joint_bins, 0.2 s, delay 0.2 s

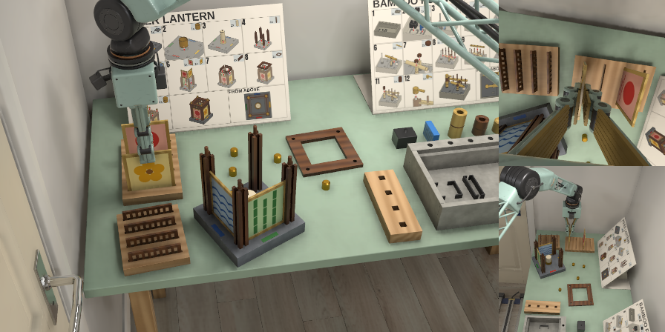R joints 33 54 71 0 55 -34, 838 -523 129, 0 0 -100, 1 -100 0, 4. Torso joints 147. Base. Camera 774 563 1019, -11 -74 -66, -99 16 -1

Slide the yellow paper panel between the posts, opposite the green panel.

128 126 127 128 130 128 0 128 128 128 128
